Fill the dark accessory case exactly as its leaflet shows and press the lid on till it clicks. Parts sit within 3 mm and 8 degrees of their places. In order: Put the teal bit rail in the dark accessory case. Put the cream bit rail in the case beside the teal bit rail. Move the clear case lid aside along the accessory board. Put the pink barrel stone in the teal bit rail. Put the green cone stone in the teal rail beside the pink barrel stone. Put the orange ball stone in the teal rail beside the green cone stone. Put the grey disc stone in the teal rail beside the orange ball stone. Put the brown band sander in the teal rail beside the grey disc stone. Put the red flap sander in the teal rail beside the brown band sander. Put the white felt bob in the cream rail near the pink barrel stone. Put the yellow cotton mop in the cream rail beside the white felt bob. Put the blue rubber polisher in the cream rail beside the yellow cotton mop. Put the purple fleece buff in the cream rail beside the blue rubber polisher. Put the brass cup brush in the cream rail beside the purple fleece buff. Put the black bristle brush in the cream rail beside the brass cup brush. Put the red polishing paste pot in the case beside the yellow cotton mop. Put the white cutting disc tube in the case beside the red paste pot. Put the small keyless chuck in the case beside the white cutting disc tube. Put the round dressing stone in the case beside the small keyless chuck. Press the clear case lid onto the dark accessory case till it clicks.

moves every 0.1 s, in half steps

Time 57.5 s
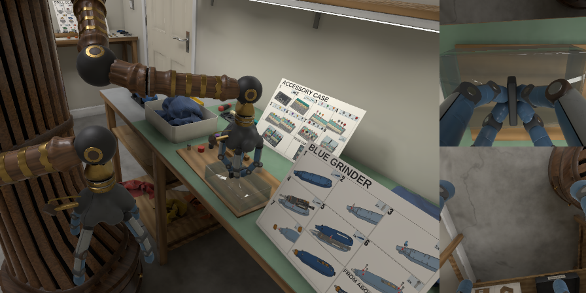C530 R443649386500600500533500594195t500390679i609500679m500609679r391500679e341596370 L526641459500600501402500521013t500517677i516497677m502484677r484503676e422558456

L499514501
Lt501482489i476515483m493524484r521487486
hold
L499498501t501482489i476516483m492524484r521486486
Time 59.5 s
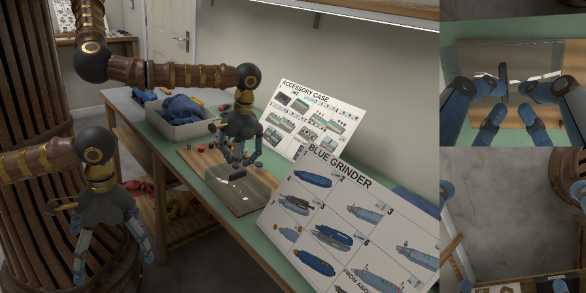C530 R443649386500600500533500594195t500390679i609500679m500609679r391500679e341596370 L525630465501600500402501522028t500524678i524500679m500476679r476500679e420555454

L484462590t500496500i495500500m500504500r505500500
L482470602t500499500i497500499m500502499r503500499e508506506
L480478607t500493496i488500494m500512494r512500494e514508509
L480486607t500499500i497500499m500502499r503500499e518514514
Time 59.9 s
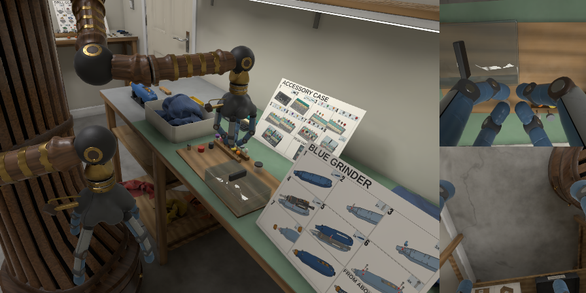C530 R443649386500600500533500594195t500390679i609500679m500609679r391500679e341596370 L521625487501600500402501522015t500518676i516500676m500483676r484500676e421557455

L480494609t500494497i491500495m500509496r509500495e522520518
L480502609t500490495i486500492m500514493r514500492e523522522
L480510609t500502502i505500503m500496503r495500503e527526527
L480516607t500503502i504500503m500497502r497500503e528530531
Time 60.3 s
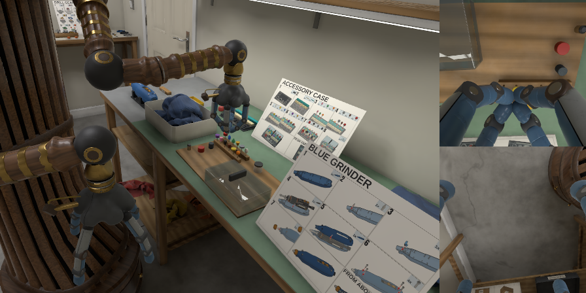C530 R443649386500600500533500594195t500390679i609500679m500609679r391500679e341596370 L517626510501600500402501522011t500516677i514500675m500486676r487500675e425562459

L479522605i504500503m500496502r496500503e528532534
L482528597t500503501i505500502m500496502r495500502e525530534
L484534584t500502502r495500502e522530534
L487540563m500497502e515528529
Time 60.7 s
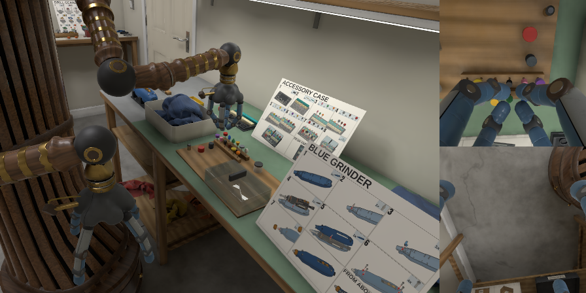C530 R443649386500600500533500594195t500390679i609500679m500609679r391500679e341596370 L513633530500600500402500522018t500519679i519500678m500481678r482500678e430569467

L492542545e509524525
L496538525
L497532511
L496518504
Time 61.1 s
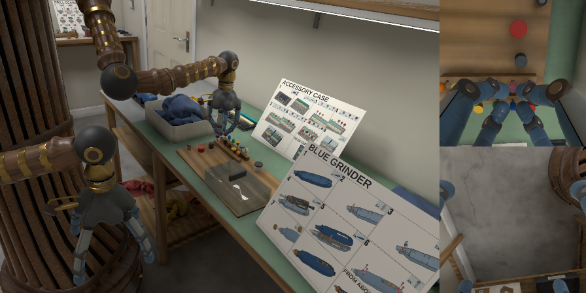C530 R443649386500600500533500594195t500390679i609500679m500609679r391500679e341596370 L513640534500600500402500522019t500519679i520500678m500480679r481500679e430573471

hold
L500498503
hold
L500502503
L500510503
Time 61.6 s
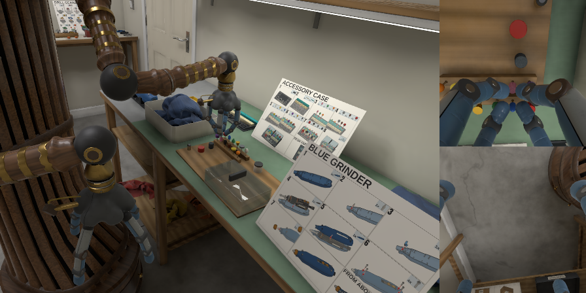C530 R443649386500600500533500594195t500390679i609500679m500609679r391500679e341596370 L513641534500600500402500522019t500519679i520500678m500480679r481500679e430574471

L499520501
L499526501
L499526501
L497520503
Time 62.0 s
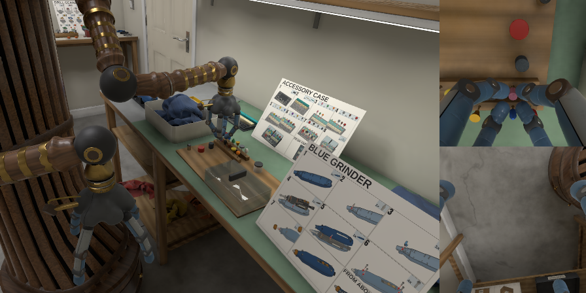C530 R443649386500600500533500594195t500390679i609500679m500609679r391500679e341596370 L513646534500600500402500522019t500519679i520500678m500480679r481500679e429576472

L498514504
L500508503
hold
hold
Lt500497500i498500500m500502500r502500500
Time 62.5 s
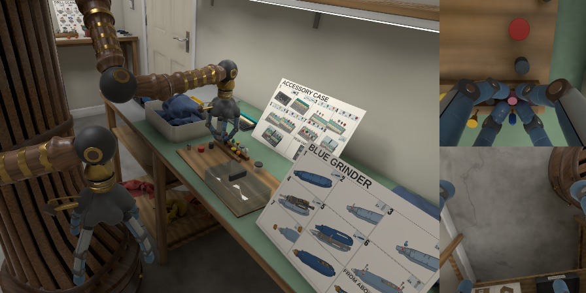C530 R443649386500600500533500594195t500390679i609500679m500609679r391500679e341596370 L513648534500600500402500521019t500519679i520500678m500480679r481500679e429577472

Lt500495500i496500500m500505500r504500500
Lt500495500r505500500
Lt500495500i496500500m500505500r505500500
Lt500494500i496500500m500505500r505500500
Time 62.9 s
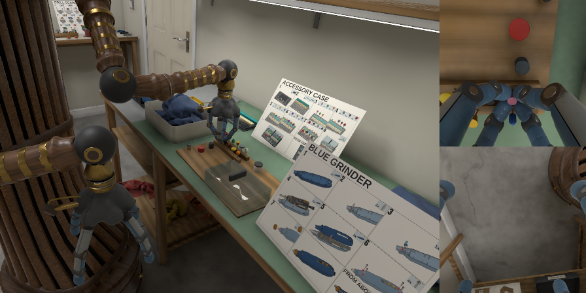C530 R443649386500600500533500594195t500390679i609500679m500609679r391500679e341596370 L513648534500600500402500521010t500514680i516500679m500484680r485500679e429577472

Lt500500499i496500500m500500499r505500500
L499500501t500497498i498500498m500505497r503500498
Lt500494496i493500496m500510495r507500495
Lt500490495i489500493m500514493r511500492
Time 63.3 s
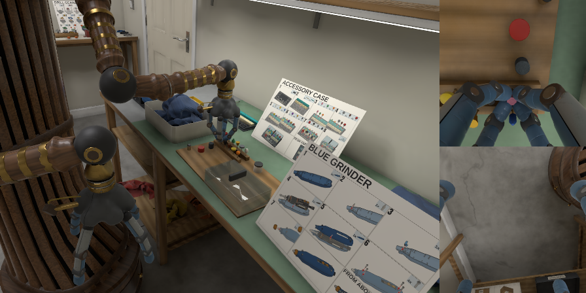C530 R443649386500600500533500594195t500390679i609500679m500609679r391500679e341596370 L513648534500600500402500521008t500513679i515500679m500485679r487500679e429577472

Lr512500493
Li489500494
Lr511500494
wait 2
L500480503e510488493
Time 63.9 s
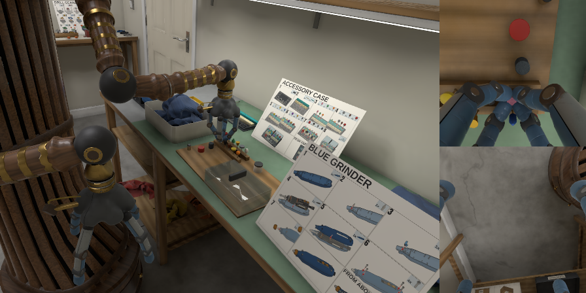C530 R443649386500600500533500594195t500390679i609500679m500609679r391500679e341596370 L513648534500600500402500521008t500513679i515500678m500485679r487500678e429577472

L500458506
L502442517
L504436534
L511438560
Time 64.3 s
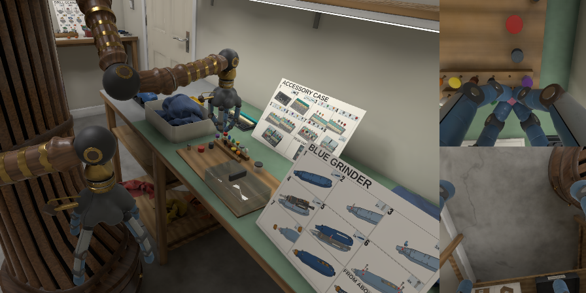C530 R443649385500600500533500594195t500390679i609500679m500609679r391500679e341596370 L513637538501600500402501521008t500513679i515500678m500485679r487500678e433573472

L517446582e570486533
L520458597499498501500e580486547
L523468603e581486554
L521478607e587466548
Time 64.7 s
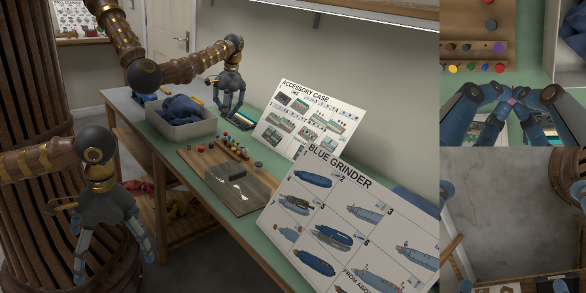C530 R443649386500600500533500594195t500390679i609500679m500609679r391500679e341596370 L518627557500600500402500521008t500513679i515500678m500485679r487500678e449570481

L523484606e585464553
L524490607501498499500e573482566
L524496607e564494577
L524500607e560496581
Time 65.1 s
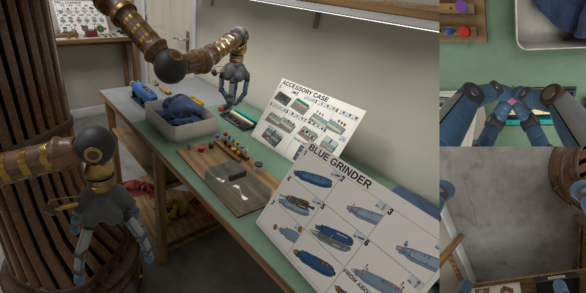C530 R443649386500600500533500594195t500390679i609500679m500609679r391500679e341596370 L524625581499600500402500520008t500513679i515500678m500485679r487500678e467565495

L524506607501498499500e554496584
L524510607e549494588
L524514607e543492590
L524520605e538494590
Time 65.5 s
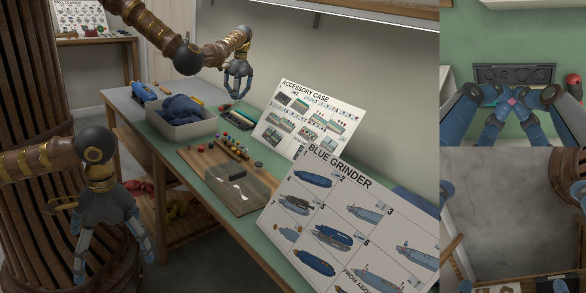C530 R443649386500600500533500594195t500390679i609500679m500609679r391500679e341596370 L529627604499600500402499519008t500513679i515500678m500485679r487500678e478563515

L523524600500498497500e531496591
L522530593e524496586
L518534580i489499494m500514492e517496576
L515538562
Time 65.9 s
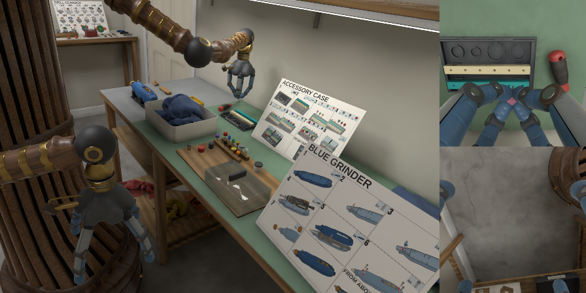C530 R443649386500600500533500594195t500390679i609500679m500609679r391500679e341596370 L534633625499600499402499518008t500513679i515500678m500485679r487500678e484562535

L512540543
L507538523e489522529
L502532509
L497520500
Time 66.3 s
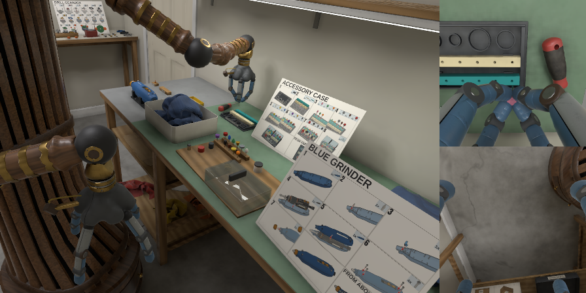C530 R443649386500600500533500594195t500390679i609500679m500609679r391500679e341596370 L536642632499600499402499518007t500513679i515500678m500485679r487500678e483565543

hold
hold
hold
hold
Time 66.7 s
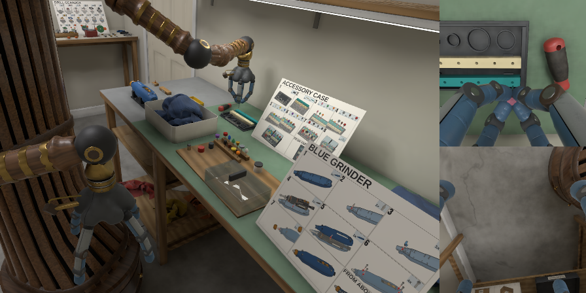C530 R443649386500600500533500594195t500390679i609500679m500609679r391500679e341596370 L536643631500600500402500518007t500513679i515500678m500485679r487500678e483566543

hold
L499498499
L497498497
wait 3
L497500500
